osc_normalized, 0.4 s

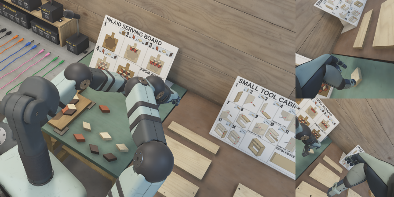R 504 -63 335, 0 0 -100, 100 0 0, 81, tips 13 -10 103, 18 89 104, 3 90 105, -11 90 102. L 640 95 62, 0 0 -100, -94 33 0, 25, tips 12 -14 105, 12 -65 105, 5 -37 62, -9 -34 55. Base. Camera -114 -440 1145, 55 40 -73, 67 -73 10

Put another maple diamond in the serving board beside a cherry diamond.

[0.000, 0.000, 0.000, 0.000, 0.000, 0.000, -1.00, 0.000, 0.000, 0.000, 0.000, 0.000, 0.000, 0.000, 0.000, 0.000, 0.000, 0.000, 0.000, 0.002, 0.009, -0.017, 0.000, 0.000, 0.000, 0.40, 0.000, 0.000, 0.000, 0.000, 0.000, 0.000, 0.000, 0.000, 0.000, 0.000, 0.000, 0.000, 0.000, 0.000, 0.000]
